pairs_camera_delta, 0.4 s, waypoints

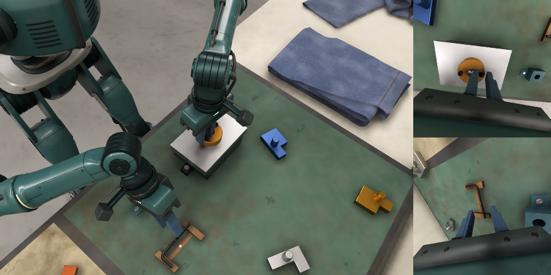R -77 184 704, 33 74 58, -71 -21 67, 36. L -5 -6 779, -7 54 84, -71 56 -42, 17. Base. Camera 746, 7 -54 -84

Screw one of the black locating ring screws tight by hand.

R: position x=+0 y=+0 z=+0 | L: position x=+1 y=-1 z=+0 rotation rx=+3.8 ry=-30.6 rz=-46.7
